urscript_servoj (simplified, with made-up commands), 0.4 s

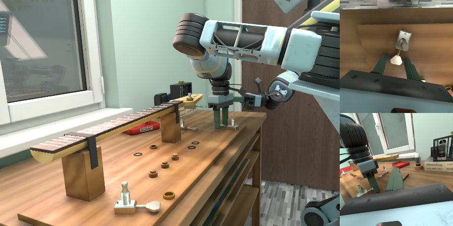R joints 115 62 -123 132 -72 -46 -45, 478 -131 109, 71 70 10, 70 -71 0, 0. L joints 138 13 -114 104 100 -67 80, 451 15 29, 0 0 -100, 10 99 0, 46. Torso joints 307. Base. Camera 8 975 286, 57 -80 -19, -82 -58 -5
right: servoj([2.0022, 1.0847, -2.1485, 2.3030, -1.2481, -0.8037, -0.7896])
right: rq_move(255)
left: servoj([2.4109, 0.2187, -1.9888, 1.8116, 1.7473, -1.1667, 1.3980])
left: rq_move(148)
set_torso([0.307])
set_base([0.000, 0.000, 0.0000])

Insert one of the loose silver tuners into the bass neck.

right: servoj([2.0020, 1.0847, -2.1485, 2.3026, -1.2493, -0.8040, -0.7886])
left: servoj([2.4089, 0.2170, -1.9878, 1.8082, 1.7503, -1.1702, 1.3976])
left: rq_move(240)
set_base([0.000, 0.000, -0.0001])
